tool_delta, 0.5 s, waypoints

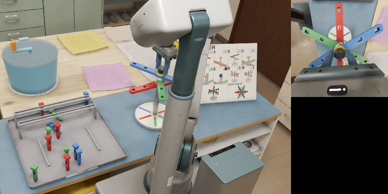R 156 804 1273, 0 100 -1, -57 1 82, 43. Base. Camera 1901, 6 60 80, 99 -10 0

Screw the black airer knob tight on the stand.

R500500500499500452492 B500500500
